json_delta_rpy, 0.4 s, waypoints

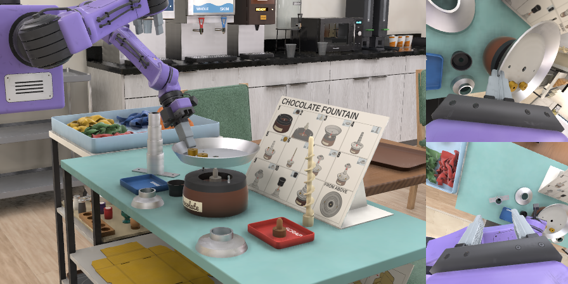R 496 121 461, 18 11 -98, 51 -86 0, 62. L 482 -144 156, 10 -53 -84, 15 -83 54, 3. Base. Camera -310 -1543 537, 51 83 -23, 85 -53 0

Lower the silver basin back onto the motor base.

{"right": {"position": {"x": -0.6, "y": 0.5, "z": -0.2}}, "left": {"position": {"x": -7.9, "y": -12.2, "z": -11.4}, "rotation": {"roll": -1.3, "pitch": -0.2, "yaw": -0.2}, "grip": 0.00}}
